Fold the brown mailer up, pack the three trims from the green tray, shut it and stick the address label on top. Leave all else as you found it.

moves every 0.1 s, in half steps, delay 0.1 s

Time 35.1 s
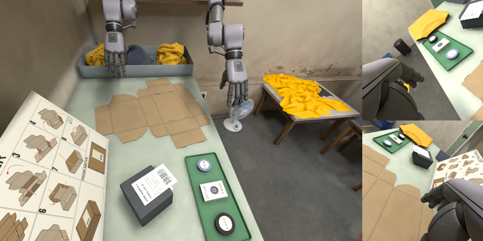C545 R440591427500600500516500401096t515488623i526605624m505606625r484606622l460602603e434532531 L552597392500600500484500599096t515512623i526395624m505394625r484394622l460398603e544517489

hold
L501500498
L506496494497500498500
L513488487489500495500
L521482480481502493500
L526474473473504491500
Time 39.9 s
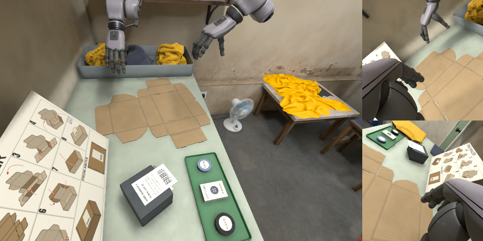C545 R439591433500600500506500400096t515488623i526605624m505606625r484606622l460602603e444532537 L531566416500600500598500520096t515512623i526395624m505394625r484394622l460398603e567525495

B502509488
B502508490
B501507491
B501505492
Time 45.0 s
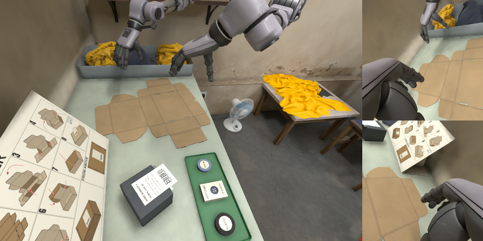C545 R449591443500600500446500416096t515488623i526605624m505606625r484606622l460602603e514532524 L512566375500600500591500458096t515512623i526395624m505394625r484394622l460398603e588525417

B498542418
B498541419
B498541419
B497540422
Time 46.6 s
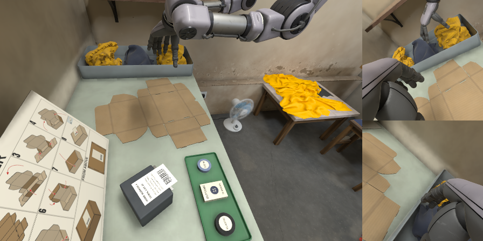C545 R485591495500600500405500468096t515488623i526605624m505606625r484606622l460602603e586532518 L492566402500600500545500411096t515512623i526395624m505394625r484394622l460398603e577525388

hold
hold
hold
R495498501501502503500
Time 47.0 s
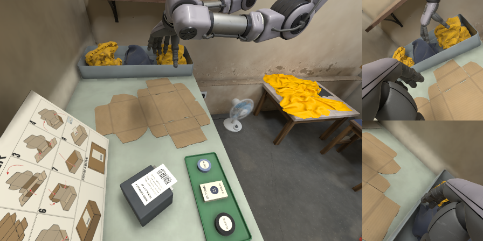C545 R485591495500600500405500468096t515488623i526605624m505606625r484606622l460602603e586532518 L492566402500600500545500411096t515512623i526395624m505394625r484394622l460398603e577525388

R486494503501504505500
R474488508504506509500
R460480511505508515500
R452474510506510520500
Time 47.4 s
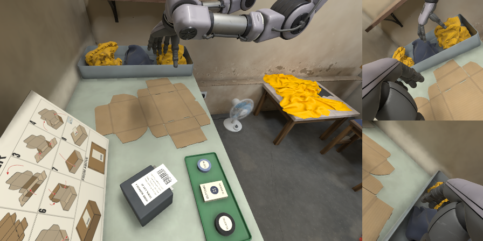C545 R480589496495600502404495471096t515488623i526605624m505606625r484606622l460602603e585532517 L492566402500600500545500411096t515512623i526395624m505394625r484394622l460398603e577525388

R443464510507510527500
R435454507508510533500
R428446503509510536500
R424436494508506540500
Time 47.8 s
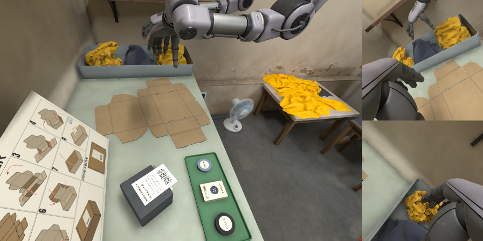C545 R467581498475596508405477478096t515488623i526605624m505606625r484606622l460602603e581533515 L492566402500600500545500411096t515512623i526395624m505394625r484394622l460398603e577525388

R424426482509500543500
R428420468508494545500
R431416451506488544500
R440416433505482543500
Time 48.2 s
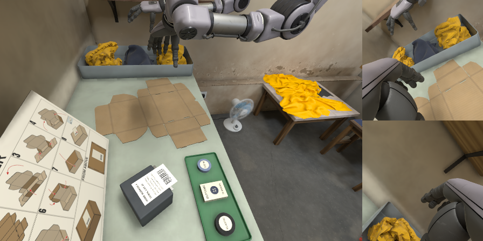C545 R449564493446583513417450475096t515488623i526605624m505606625r484606622l460602603e575533510 L492566402500600500545500411096t515512623i526395624m505394625r484394622l460398603e577525388

R449420415504474540500
R460430401505466534500e459496479
R469438385508456529500e454494484
R480454375508448521500e450492486
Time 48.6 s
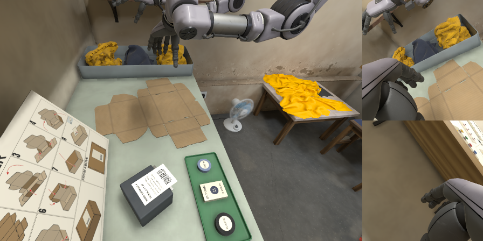C545 R438547474424565502441432457096t515488623i526605624m505606625r484606622l460602603e567533505 L492566402500600500545500411096t515512623i526395624m505394625r484394622l460398603e577525388

R491470377506442509500
R500486388507438497500
R510504407511438486500
R518522432515444476500
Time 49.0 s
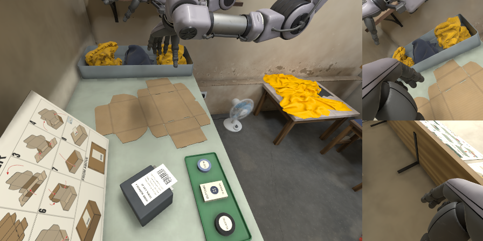C545 R437542447426563474467434433096t515488623i526605624m505606625r484606622l460602603e555531503 L492566402500600500545500411096t515512623i526395624m505394625r484394622l460398603e577525388

R523536458520452468500
R527546479524458461500
R526548499526468457500
R525546517529478457500
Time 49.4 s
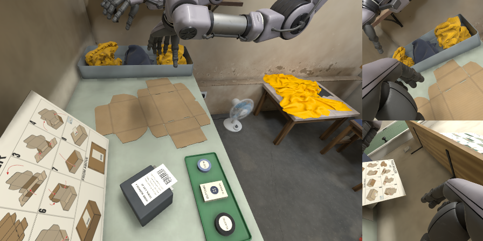C545 R443551438455582466479453414096t515488623i526605624m505606625r484606622l460602603e543526504 L492566402500600500545500411096t515512623i526395624m505394625r484394622l460398603e577525388

R523540528528486458500
R520534533527492463500
R517528534525494466500
R512522533522498471500
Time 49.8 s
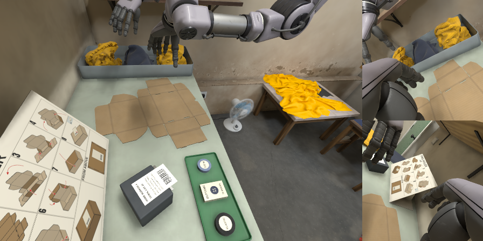C545 R449560445483597482477478405096t515488623i526605624m505606625r484606622l460602603e534521505 L492566402500600500545500411096t515512623i526395624m505394625r484394622l460398603e577525388

R508514529518500478500
R509508520511500486500
R505504510505500491500
hold
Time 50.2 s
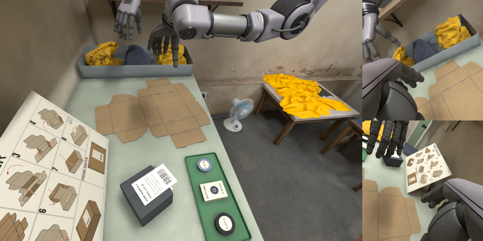C545 R452563450497600492476492403096t515488623i526605624m505606625r484606622l460602603e530518506 L492566402500600500545500411096t515512623i526395624m505394625r484394622l460398603e577525388

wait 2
R500502500 L500502500
R500510500e500510500 L500512500e500510500
R500522500e500524500 L500524500e500524500
R500534500e500536500 L502534501e500536500
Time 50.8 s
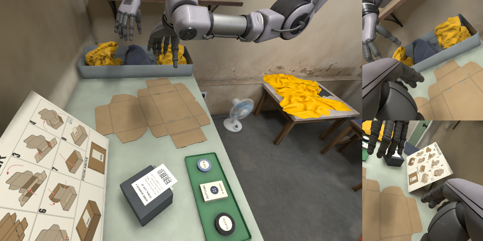C545 R452564451498600493475493403096t515488623i526605624m505606625r484606622l460602603e529518506 L491567402500600500545500411096t515512623i526395624m505394625r484394622l460398603e577526388

R500542500e500540500 L500542500e500540500
R500552500e501542498 L500550500e500542500
R500550500e501542498 L500548500e500542500
R500542500e500542500 L500542500e500542500
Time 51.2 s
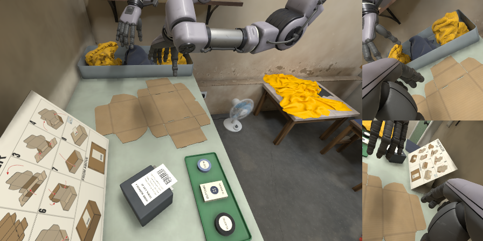C545 R452574451498600493475493403096t515488623i526605624m505606625r484606622l460602603e529527506 L492576402500600500545500411096t515512623i526395624m505394625r484394622l460398603e577534388

R500542500e500542500 L498544499e500542500
R500540500e500540500 L500540500e500540500
R500542500e500542500 L500542500e500542500
R500542500e500542500 L500542500e500542500
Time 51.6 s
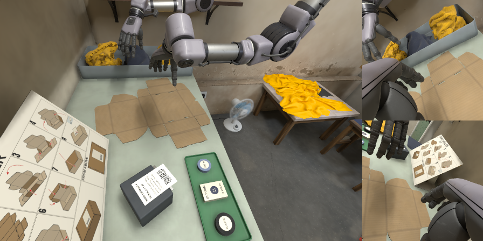C545 R452583451498600493475493403096t515488623i526605624m505606625r484606622l460602603e529536506 L492586402500600500545500411096t515512623i526395624m505394625r484394622l460398603e577543388

R500540500e500542500 L500540500e500542500
R500540500e500542500 L500540500e500542500
R500540500e500540500 L500540500e500540500
R500542500e500542500 L500542500e500542500
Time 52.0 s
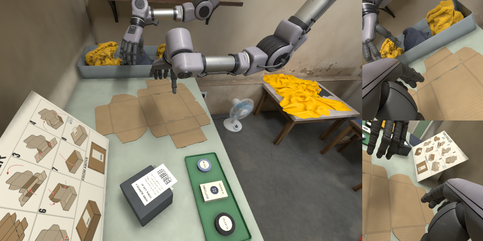C545 R452592451498600493475493403096t515488623i526605624m505606625r484606622l460602603e529545506 L492594402500600500545500411096t515512623i526395624m505394625r484394622l460398603e577552388

R500540500e500542500 L500540500e500542500
R500542500e500542500 L500540500e500542500
R500540500e500540500 L500540500e500540500
R500540500e500540500 L500540500e500540500
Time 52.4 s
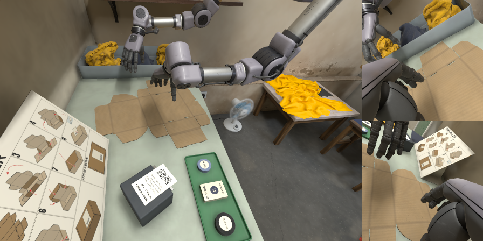C545 R452601451498600493475493403096t515488623i526605624m505606625r484606622l460602603e529554506 L492604402500600500545500411096t515512623i526395624m505394625r484394622l460398603e577561388

R500542500e500542500 L500542500e500542500
R500536500e500542500 L500536500e500540500
R500528500e499540502 L500530500e500540500
R500520500e499530502 L500520500e500530500
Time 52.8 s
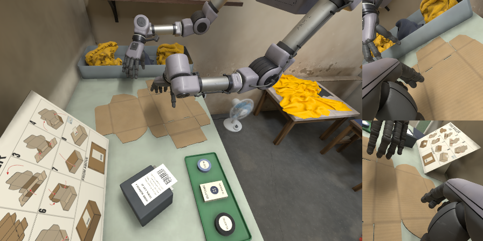C545 R452610451498600493475493403096t515488623i526605624m505606625r484606622l460602603e529563506 L492612402500600500545500411096t515512623i526395624m505394625r484394622l460398603e577570388

hold
hold
hold
hold
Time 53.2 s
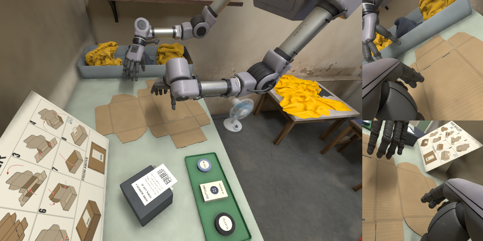C545 R452612451498600493475493403096t515488623i526605624m505606625r484606622l460602603e529567506 L492614402500600500545500411096t515512623i526395624m505394625r484394622l460398603e577574388

L500502500
hold
Lm500507500r500502500
Lm500533494r502520501l502508504
Lm500555473r504551487l508536505
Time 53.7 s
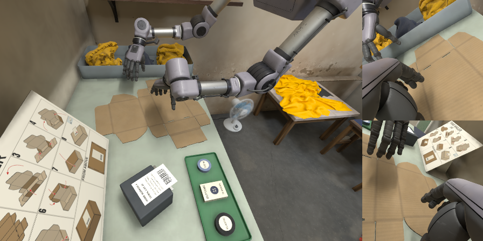C545 R452612451498600493475493403096t515488623i526605624m505606625r484606622l460602603e529567506 L492615402500600500545500411096t515512623i526395624m505399625r484396622l460398603e577574388

Li500501500m500550457r505561457l512560485
Lm500527461r503540447l510552457
Ll504525455
Lm500502493r500502488l500504475
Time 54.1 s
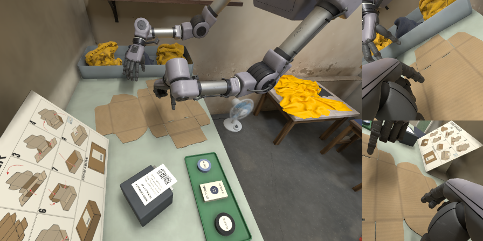C545 R452612451498600493475493403096t515488623i526605624m505606625r484606622l460602603e529567506 L492615402500600500545500411071t515512623i526396625m505456581r489460575l473463577e577574388

Lm500500495r500500495l500499491
Ll500499496
Rm500493500r500499500
Rm500467494r502480501l502492504 Ll500500499
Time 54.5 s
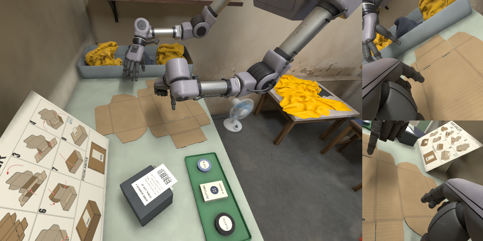C545 R452612451498600493475493403096t515488623i526605624m505606625r484606622l460602603e529567506 L492615402500600500545500411071t515512623i526396624m505456575r489460566l473462560e577574388

Rm500445473r504448487l508464505
Ri500499500m500450457r505438457l512440485
Rm500473461r503460447l510448457
Rr500487461l504475455
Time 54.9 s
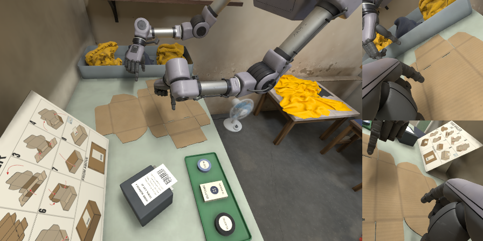C545 R452612451498600493475493403073t515488623i526604625m505547590r489544593l471549599e529567506 L492615402500600500545500411071t515512623i526396624m505456574r489460566l473462560e577574388

Rm500498493l500496475
Rm500500495r500500495l500501491
R500504500t500501500i499494501l500501496 L499502502
R497518501t500505501i499491501 L492516509
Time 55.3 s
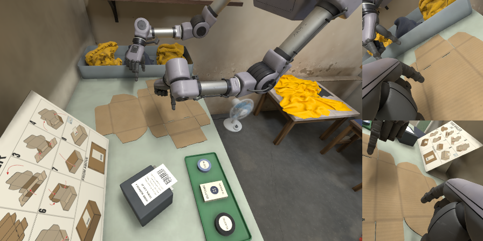C545 R452612451498600493475493403071t515488623i526604625m505544576r489540566l473537561e529567506 L492615402500600500545500411071t515512623i526396624m505456574r489460566l473462560e577574388

R495534504t500508501i499489501l500500499 L487532518
R494544506t500510501i499490499 L480550525
R492546505502500501500t500510501i499490494 L478560529
R493548503t500510496i499490489 L483564520
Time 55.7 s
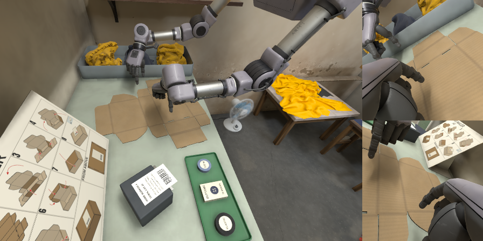C545 R451620451499600493475493403054t515498624i524589625m505544575r489540566l473538560e529566505 L488623406500600500545500411071t515512623i526396624m505456574r489460566l473462560e575573389

R493548503t500511491i499490486 L492558509
R495542504t500511486i500496493 L499546502
R495534504t500509487i500496495 L500534500
R496520502t500506501i500494498m500500499r500500499l500500499 L498524499
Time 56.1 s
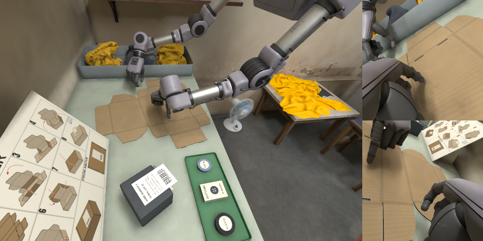C545 R450629452498600493476493403034t515513613i524579612m505544575r489540566l473538560e526564503 L487634408500600500545500411071t515512623i526396624m505456574r489460566l473462560e572571390

Rt500499500i500499498m500499500r500501500l500500499 L498520499
Rt500500498i500500499m500499500r500500501l500500501 L501522498
Rt501508495i500494498m500500498r500500499l500500499 L503526499
Rt500499498i500501500m500501500r500499500l500500501 L505528499
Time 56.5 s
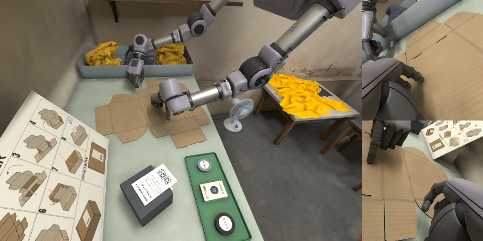C545 R449631452498600493475493403029t516515611i524576609m505543574r489540566l473537560e525564502 L486636408500600501544501410073t516514622i526395624m505456574r489460566l473462560e571570389

Rt500499500i500501501 Lt498497501
Rt499497499i500504501m500500501r500500501l500500501
Rt500500499 Lt497496501
Lt497495502
Li500501500
R501498503 Li500502501
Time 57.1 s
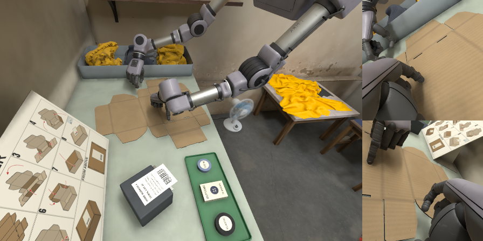C545 R449631452498600494475493403028t516517609i524576610m505544574r489540566l473537560e525564502 L486636408500600501544501410074t517515622i526395624m505456574r489460566l473462560e570570389

Lt496494502i499504501
Li500506502
R501500503 Li499506502
Lt495493502i499507502
Lt495492502i499508502
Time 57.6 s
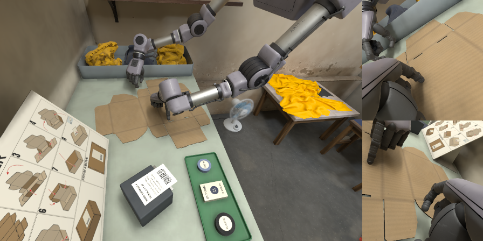C545 R449631452498600494475493403028t516517609i524576610m505544574r489540566l473537560e525564502 L486636409500600502545502411073t516515622i526396625m505456574r489460566l473462560e570570389

R499510502 Li499509502
R498528503 L507530497t495491502
R499538502 L507532497496500500500t496490503i499510503
R502540497 L507534497i499511503
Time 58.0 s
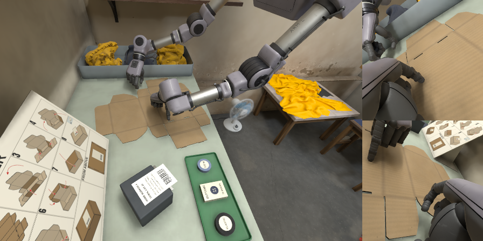C545 R449634453498600494475493403028t516517609i524576610m505544574r489540566l473537560e524563501 L486636409500600502545502411074t516515622i526396625m505456574r489460566l473462560e570570389

R503530490 L507536497t496489503i499512503
R505516484 Lt495488503
R506508483 Lt495487503i499512502
R512506480
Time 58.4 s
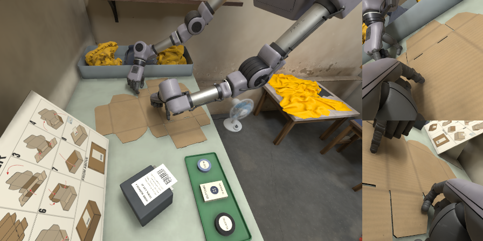C545 R449640451498600493475493403028t516517608i524576609m505544574r489540566l473537560e521560498 L486636409499600502545502411074t516516622i526397625m505456574r489460566l473462560e570570389

R513506482i500501501 Lt495486504
Lt495485504i499512503
R508506491496500500500i500501501 Lt495483505
R510502492491500499500i500502501
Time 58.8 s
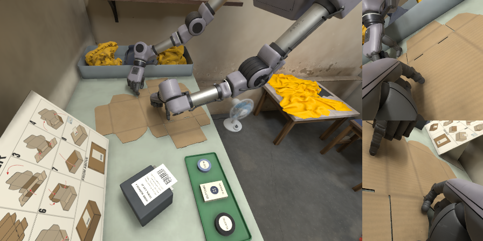C545 R450640449498600494475494403029t514515608i524575609m505544574r489540566l473537560e522561497 L486636409499600503545503411074t516517621i526398625m505456574r489460566l473462560e570570389

R509496494490500501500t503502500 Lt495482504
R509492494487500502500i500500499 Lt495482505
R507488492486502503500t505503499 Lt495481504
R507482492486502503500i500499500
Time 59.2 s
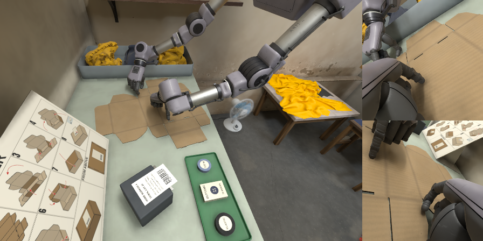C545 R450638448497599488476488404031t513514609i524577610m505544574r489540566l473537560e524562498 L486636409500600502545502411073t516515622i526397625m505456574r489460566l473462560e570570389

R508480491487500502500t506504499 Lt494480505
R508478486487500502500 Lt494479505
R510476483490500501500t507505498
R512476480t507506498 Lt494478505
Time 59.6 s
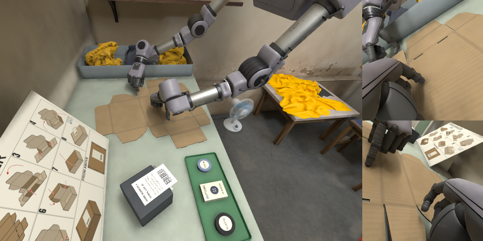C545 R450634448494598480476479405031t513514609i524576610m505544574r489540566l473537560e527565500 L486636409500600502545502411073t516515622i526397625m505456574r489460566l473462560e570570389

R514476473497502498500
R517478468t507506498 Lt494477505
R517480468
R519484465t505505499 Lt494477505
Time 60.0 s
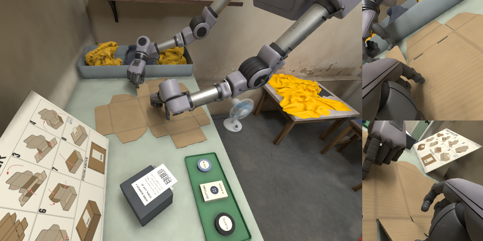C545 R451628445493597478476477406029t516516608i524576610m505544574r489540566l473537560e530567501 L486636409500600502545502411073t515514622i526397625m505456574r489460566l473462560e570570389

R521486461 Lt494476504
R521490461t502502500
R515488464t500500501
R516494458503500499500t498499501 Lt495477504
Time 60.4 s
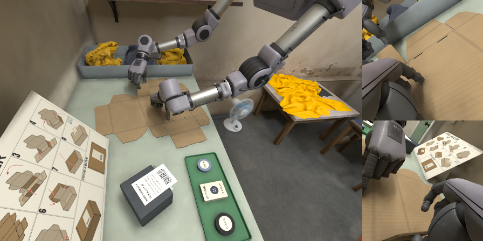C545 R455624437494597477476477406025t520520607i524576610m505544574r489540566l473537560e533569499 L486636408500600501545501411072t515513623i526395625m505456574r489460566l473462560e570570389

R521508450508500498500t498499501
R522524445514500497500t497499501 Lt495476504
R521536447514500497500
R519544450508500498500t498499500
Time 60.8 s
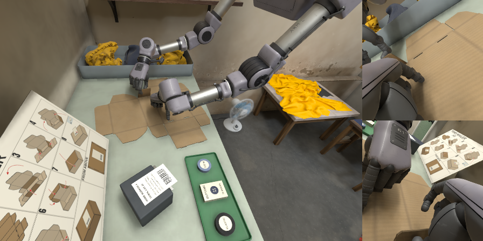C545 R459626427496598483476482405026t518519608i524576610m505544574r489540566l473537560e534570492 L486636408500600501545501411072t515513623i526396625m505456574r489460566l473462560e570570389

R517548464t499499500
R512542477t499499500
R506530487
R503514495t499499500
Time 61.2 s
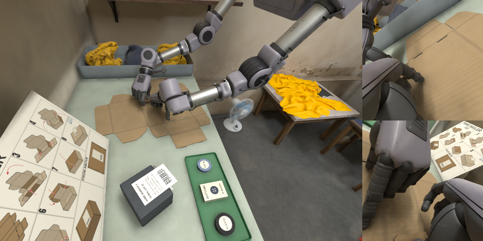C545 R462635418497599487475486404028t516517608i524576610m505544574r489540566l473537560e533568485 L486636408500600501545501411072t515513623i526395625m505456574r489460566l473462560e570570389

Rt500499500
hold
Rt500499501
R500494507 Lt495478504
R498476515 Lt494478504
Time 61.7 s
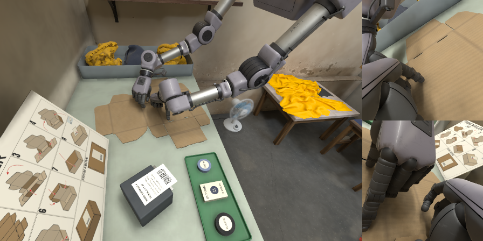C545 R462636418496599487475486404028t515516608i524576610m505544574r489540566l473537560e533567484 L486636408500600501545501411072t515513623i526396625m505456574r489460566l473462560e570570389

R492454525500504500500 Lt494479504
R486436534500510500500t501500500 Lt494480504
R500436542501514498500 Lt494481504
R528450550501516498500
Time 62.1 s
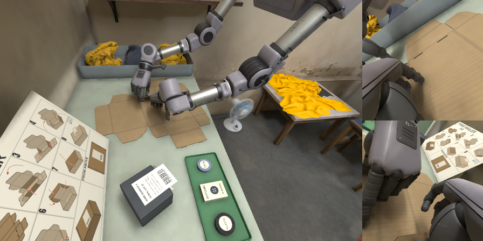C545 R461627422496599487472486405029t515516609i524576610m505544574r489540566l473537560e536570488 L486636408500600501545501411072t515513623i526396625m505456574r489460566l473462560e570570389

R561470554503512499500
R582488554504508498500
R590496552504506498500
R592500553504506498500
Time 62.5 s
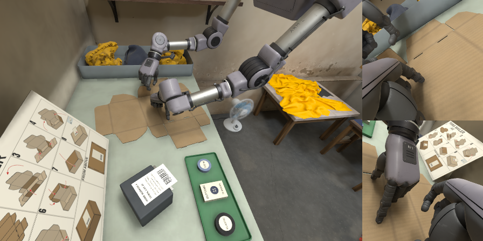C545 R471620433495599489463488408029t516516608i524576610m505544574r489540566l473537560e550578498 L486636408500600502545502411072t515513623i526396625m505456574r489460566l473462560e570570389

R596504549504504498500
R600510540505504496500 Lt494482504
R599518518502504497500
R602528501502504497500
